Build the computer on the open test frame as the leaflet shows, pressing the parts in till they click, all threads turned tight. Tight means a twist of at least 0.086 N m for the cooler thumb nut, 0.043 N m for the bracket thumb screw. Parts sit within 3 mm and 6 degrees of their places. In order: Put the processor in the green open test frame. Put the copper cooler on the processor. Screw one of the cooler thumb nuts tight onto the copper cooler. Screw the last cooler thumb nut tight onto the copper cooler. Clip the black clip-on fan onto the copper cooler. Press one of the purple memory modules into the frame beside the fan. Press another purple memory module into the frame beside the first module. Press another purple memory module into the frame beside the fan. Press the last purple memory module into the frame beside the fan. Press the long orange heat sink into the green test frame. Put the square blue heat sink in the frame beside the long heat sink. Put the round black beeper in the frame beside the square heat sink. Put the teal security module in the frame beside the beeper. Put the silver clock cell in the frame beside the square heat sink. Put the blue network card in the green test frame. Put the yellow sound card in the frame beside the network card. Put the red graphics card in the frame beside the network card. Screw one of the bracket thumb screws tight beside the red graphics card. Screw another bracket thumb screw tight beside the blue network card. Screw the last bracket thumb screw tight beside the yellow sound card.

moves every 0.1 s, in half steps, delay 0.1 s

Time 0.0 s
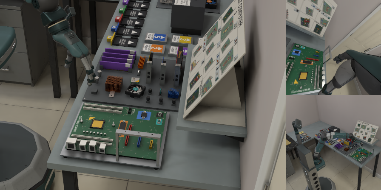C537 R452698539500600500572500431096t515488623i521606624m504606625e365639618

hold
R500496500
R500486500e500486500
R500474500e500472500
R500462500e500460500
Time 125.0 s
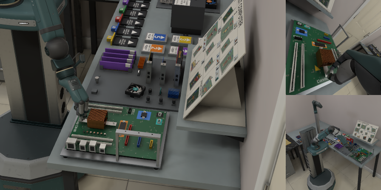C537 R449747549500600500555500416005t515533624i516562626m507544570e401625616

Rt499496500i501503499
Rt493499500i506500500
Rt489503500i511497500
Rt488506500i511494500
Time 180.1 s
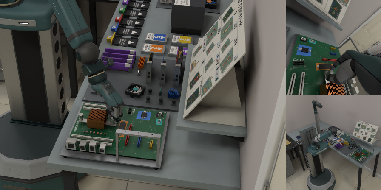C537 R478747544500600500565500424010t515529625i516563626m507545570e412637615

Rt489506500i509494500
R497500499t496507499i503493499
Rt504509499i498491498
Rt509511498i495488496
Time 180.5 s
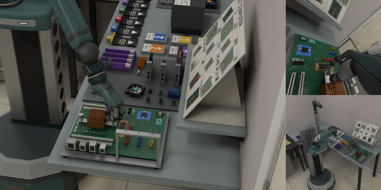C537 R477747544500600500565500424001t503535625i527557626m507545570e412637615

Rt510507499i495491497
hold
Rt509506499
Rt509507498i496491496
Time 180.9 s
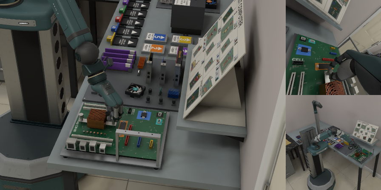C537 R477747544500600500565500424000t507537625i524555626m507545570e412637615

Rt510508497i496491496
R501500502t510509497i495491496
Rt510510497i496490496
Ri497489496
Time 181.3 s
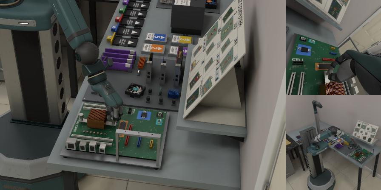C537 R477747544500600500565500424002t510534625i521557626m507545570e412637615

Rt508512496i499489496
Rt504500500i498501500
Rt503497500i499503500
Rt503496500i500505500
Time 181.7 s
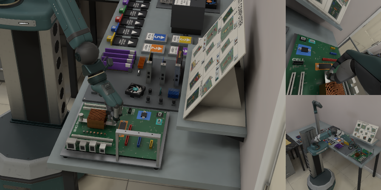C537 R477747544500600500565500424004t514533625i516559626m507545570e412637615

Rt499497499i501503499
Rt493499500i506501500
Rt488503500i510497500
R499498498t488506500i511495500
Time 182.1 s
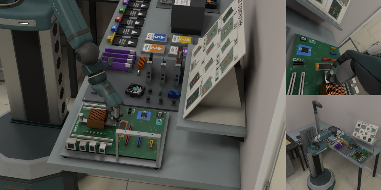C537 R477747544500600500565500424010t514529625i518562625m507545570e412637615

Rt493507500i506494500
R497500499t501508499i500492498
Rt508511498i495489497
Rt509511498i494489497
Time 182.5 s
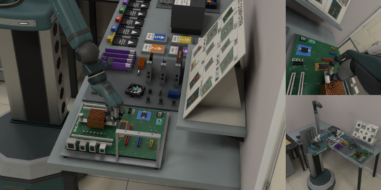C537 R477747544500600500565500424000t504536625i527556625m507545570e412637615

Rt510506500i496492498
Rt509506499i496492497
Rt510507498
Rt510508497i496492496
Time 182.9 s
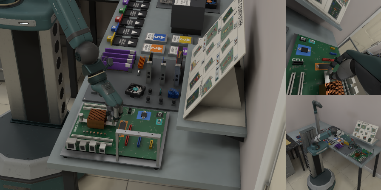C537 R477747544500600500565500424000t507537625i524555626m507545570e412637615

Rt510509497i496491496
R501500502t510510497i496491496
Rt510511496i497490496
Ri498489496
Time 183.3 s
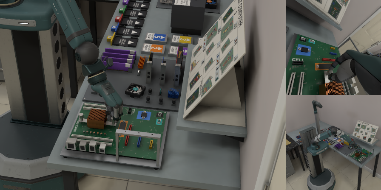C537 R477747544500600500565500424002t510534625i520557626m507545570e412637615

hold
Rt504498500i498502500
Rt503495500i499505500
Rt502496500
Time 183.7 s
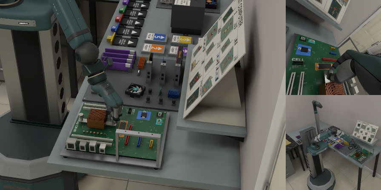C537 R477747544500600500565500424006t514531625i516559626m507545570e412637615

Rt496498500i504503500
Rt490502500i509499500
Rt488505500i512496500
R497500499t491507500i508494500
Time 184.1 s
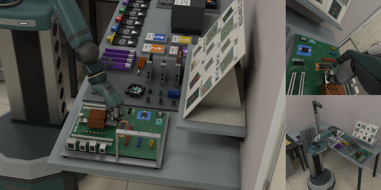C537 R478747544500600500565500424010t511529625i520562626m507545570e412637615

R497500499t498507500i502493499
Rt505510499i496490498
Rt509511498i494488496
Rt510507499i496492497
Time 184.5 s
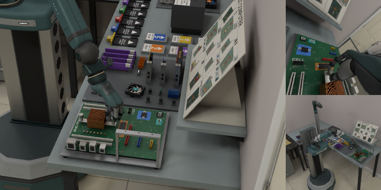C537 R477747544500600500565500424000t505537625i526555625m507545570e412637615

Ri496492497
hold
Rt509508498i496492497
Rt510508497i496491496
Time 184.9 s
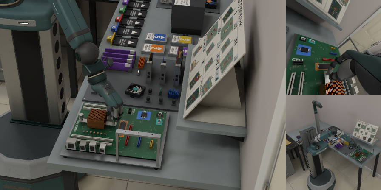C537 R477747544500600500565500424000t507536625i523556626m507545570e412637615

R501500502t510509497i496491496
Rt510511496i497490496
Ri498489496
Rt509512496
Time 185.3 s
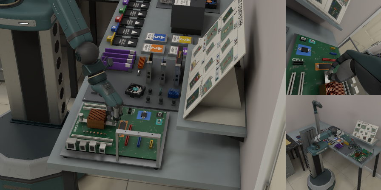C537 R477747544500600500565500424003t511534625i518558626m507545570e412637615

Rt504499500i498501500
Rt504496500i499504500
Rt503496500i499505500
Rt498497499i502503499
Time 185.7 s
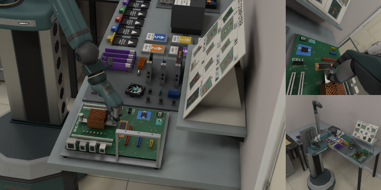C537 R477747544500600500565500424007t516530625i515561626m507545570e412637615

Rt492500500i507500500
Rt488504500i511497500
R497500499t489506500i511495500
R497500499t495507499i505493499
